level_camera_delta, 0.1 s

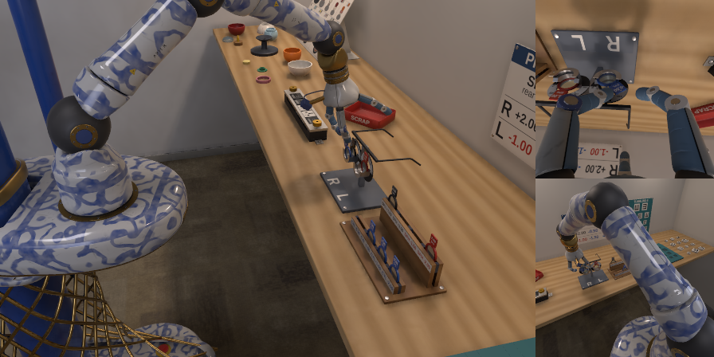R 196 545 1050, 26 97 1, 27 -9 96, 94, tips 0 -27 147, 23 13 147, -96 55 128. Camera 680, -1 55 84, 100 2 0

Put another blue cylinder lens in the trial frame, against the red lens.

R495484501500500500499t500500500i500500500m499501499
